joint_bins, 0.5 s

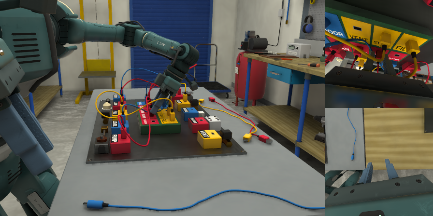R joints 145 110 -117 129 -87 95 0, 330 -401 203, 38 18 -91, 42 -91 0, 36. L joints 84 56 -96 99 -68 97 58, 362 257 64, -51 -13 -85, 26 -97 0, 25. Torso joints 402. Base. Camera 493 -677 336, -10 96 -27, 99 11 0

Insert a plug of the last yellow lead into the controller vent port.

128 128 128 128 128 128 128 83 166 144 140 162 130 141 155 58 128 128 128 128
